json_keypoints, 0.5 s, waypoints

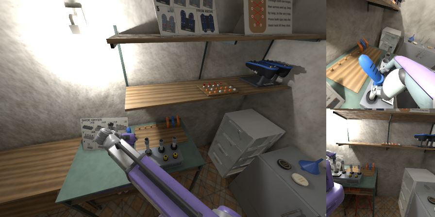R 504 413 295, 37 17 -91, 27 -96 -7, 23, tips 15 26 123, 23 64 123, 7 63 124, -9 28 64, -17 31 56. Base. Camera 42 176 922, 80 2 -60, 3 -100 0
{"arm": {"points": [459.7, 392.5, 404.5, 498.4, 433.6, 296.5, 510.0, 392.5, 293.5], "thumb": [15.1, 25.7, 122.9], "index": [23.3, 63.8, 123.0], "middle": [7.0, 63.3, 123.8], "ring": [-8.5, 28.3, 64.2], "little": [-17.4, 30.8, 56.1]}, "base": [0.0, 0.0, 0.000]}

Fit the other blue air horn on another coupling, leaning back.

{"arm": {"points": [459.6, 392.5, 404.6, 496.3, 440.9, 297.1, 512.0, 385.1, 293.0], "thumb": [15.1, 19.6, 121.9], "index": [23.3, 72.2, 123.2], "middle": [7.0, 72.6, 123.1], "ring": [-8.6, 28.8, 71.2], "little": [-17.4, 30.2, 63.0]}}
